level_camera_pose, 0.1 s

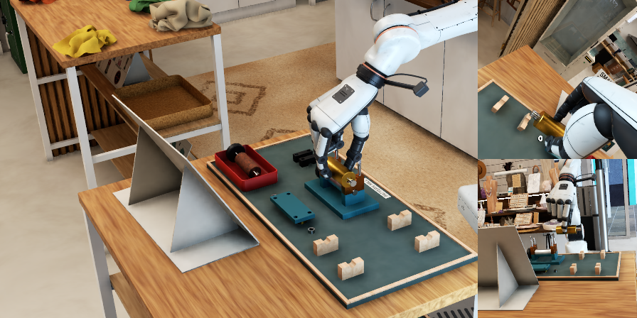R 146 802 1472, -6 99 11, -90 -1 -43, 15, tips 21 40 176, 21 90 178, 10 63 89, -14 60 80, -31 60 72. Camera 994, -4 46 89, 100 8 0
R536701618494599511410499457015t500500500i500500500m500500500r500500500l500500500

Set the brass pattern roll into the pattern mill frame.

R538699631494599512410500457000t503532490i505469488m500499500r499500500l501499500
